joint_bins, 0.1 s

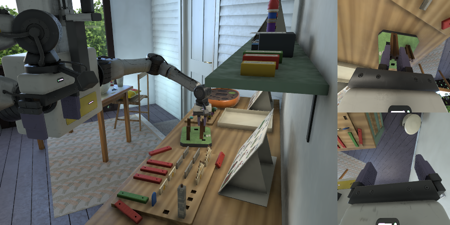R joints 16 119 3 125 125 -90 31, 312 -413 500, 0 0 -100, 0 -100 0, 94. L joints 85 73 -107 93 88 -68 -60, 469 500 154, 0 -1 -100, -99 -15 1, 19. Torso joints 553. Base. Camera 664 -821 690, -26 91 -34, 96 27 -2

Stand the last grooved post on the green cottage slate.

128 128 128 128 128 128 128 255 124 128 129 118 131 131 118 1 128 128 128 128
